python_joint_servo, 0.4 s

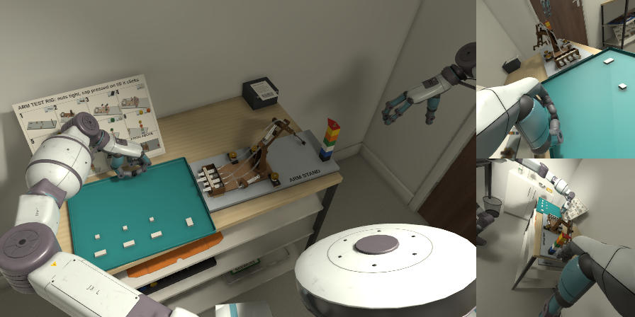R joints -22 127 52 65 149 -82 -83, 806 -449 221, 0 1 -100, 9 100 1, 119, tips 21 -14 152, 30 130 154, 6 130 155. L joints 125 62 -95 68 129 -76 -70, 787 487 29, -11 -4 -99, -33 95 0, 4, tips 24 -39 133, 27 -72 135, 9 -55 81. Torso joints 291. Base. Camera -36 240 1015, 66 -9 -75, -10 -99 4
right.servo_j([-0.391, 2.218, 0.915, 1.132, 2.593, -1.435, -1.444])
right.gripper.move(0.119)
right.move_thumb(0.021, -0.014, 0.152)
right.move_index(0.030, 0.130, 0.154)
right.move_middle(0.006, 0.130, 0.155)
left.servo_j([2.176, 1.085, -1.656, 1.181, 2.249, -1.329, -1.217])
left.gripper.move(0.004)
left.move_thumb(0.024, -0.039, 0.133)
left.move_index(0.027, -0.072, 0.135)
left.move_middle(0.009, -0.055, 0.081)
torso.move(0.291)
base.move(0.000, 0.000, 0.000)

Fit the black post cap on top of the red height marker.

right.servo_j([-0.395, 2.219, 0.915, 1.130, 2.594, -1.435, -1.446])
left.servo_j([2.176, 1.245, -1.639, 1.475, 2.107, -1.055, -1.227])
left.gripper.move(0.000)
left.move_thumb(0.025, -0.043, 0.131)
left.move_index(0.028, -0.067, 0.132)
left.move_middle(0.009, -0.055, 0.080)
torso.move(0.292)
